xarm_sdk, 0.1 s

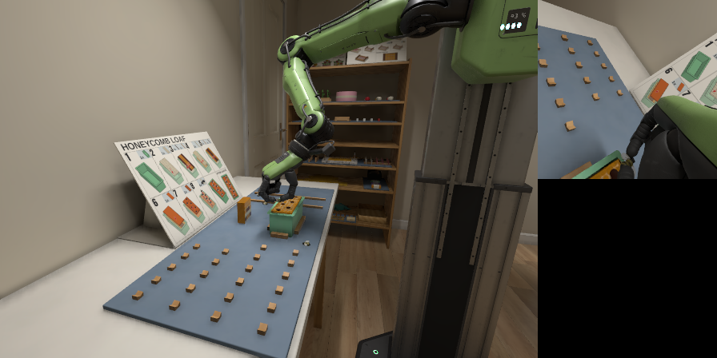R 230 -461 100, -9 -7 -99, 64 -77 0, 5, tips 18 32 106, 18 60 108, 6 43 69, -10 41 60. Base. Camera 812 -181 330, -86 -45 -25, -46 89 -1
arm.set_servo_cartesian([230.4, -461.2, 100.2, -180.0, 6.6, 39.8])
arm.set_gripper_position(41)
arm.move_thumb(17.8, 32.1, 106.4)
arm.move_index(18.4, 60.3, 107.8)
arm.move_middle(6.3, 43.4, 68.7)
arm.move_ring(-10.0, 41.3, 60.2)
base.move(0.0, 0.0, 0.0)

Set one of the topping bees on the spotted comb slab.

arm.set_servo_cartesian([230.1, -461.7, 97.5, -179.7, 6.3, 39.6])
arm.set_gripper_position(15)
arm.move_thumb(17.6, 33.4, 105.4)
arm.move_index(19.0, 56.5, 105.9)
arm.move_middle(6.3, 43.4, 69.3)
arm.move_ring(-10.0, 41.3, 60.1)
